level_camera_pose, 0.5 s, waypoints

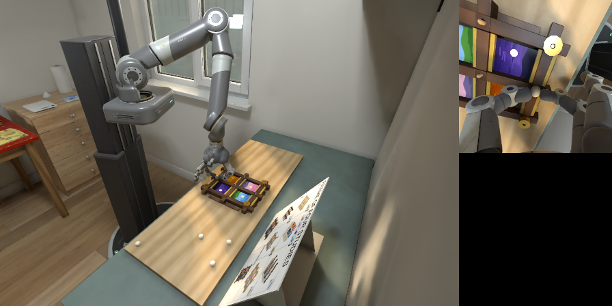R -50 683 856, 1 100 -1, -95 1 31, 11, tips 0 -18 154, 30 95 176, 0 16 156, -30 94 176. Base. Camera 729, 0 54 84, 100 -1 0
R487671464501600499405501531011t500500500i500500500m500500500r500500500 B500500500

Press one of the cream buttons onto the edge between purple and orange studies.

R487669464500600500405500531000t500516496m500474490r500499501
